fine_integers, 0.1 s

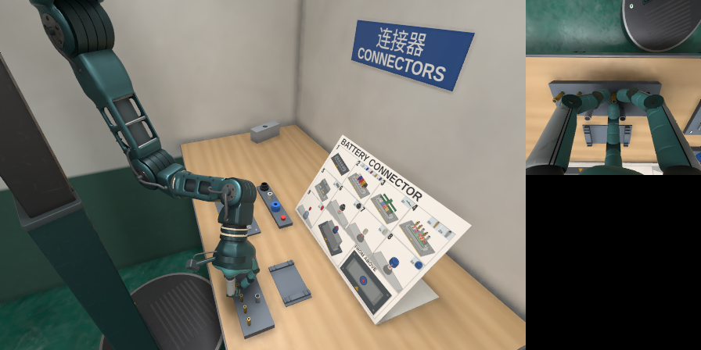R 132 -404 840, 0 0 -100, 80 60 0, 13, tips 0 -15 153, 13 7 152, -13 7 153. Base. Camera -83 -735 1432, 56 60 -56, 72 -69 -2
13208,-40382,84015,-14114,-28054,33,1286,0,-1475,15270,1287,743,15224,-1262,729,15254,0,0,0

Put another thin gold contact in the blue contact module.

13198,-40364,84008,-14117,-28051,27,316,0,-882,15270,889,544,15224,-865,430,15254,-6,0,-2
